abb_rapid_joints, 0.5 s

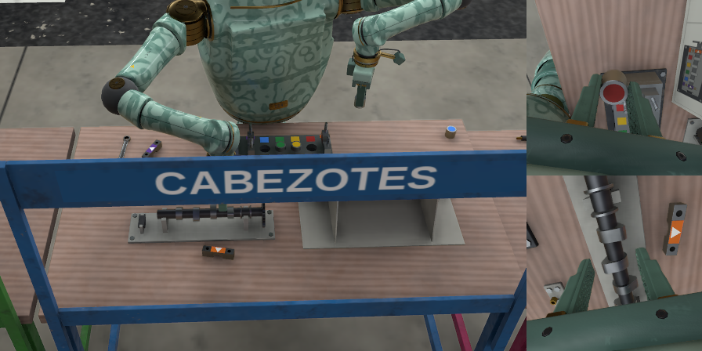R joints 87 51 -83 98 -132 111 -62, 497 -275 112, -1 0 -100, 96 -28 -1, 48. L joints 122 45 -103 131 -104 99 -72, 351 162 216, 0 1 -100, 83 -56 -1, 29. Torso joints 331. Base. Camera 1639 -571 1359, -67 24 -70, 32 95 1
T_ROB_R: MoveAbsJ [86.5,50.8,-82.6,98.1,-132.1,110.5,-62.5], vmax, fine, tool0;
T_ROB_R: g_MoveTo 47.7;
T_ROB_L: MoveAbsJ [122.0,44.8,-103.4,130.6,-104.1,99.3,-72.1], vmax, fine, tool0;
T_ROB_L: g_MoveTo 28.7;
Set_torso [331.0];
Set_base [0.0,0.0,0.0];

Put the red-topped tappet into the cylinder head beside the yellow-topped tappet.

T_ROB_R: MoveAbsJ [86.5,50.8,-82.5,98.2,-132.1,110.5,-62.4], vmax, fine, tool0;
T_ROB_L: MoveAbsJ [113.5,20.0,-101.0,119.0,-106.8,93.7,-58.4], vmax, fine, tool0;
T_ROB_L: g_MoveTo 24.8;
Set_base [0.0,-0.1,0.0];
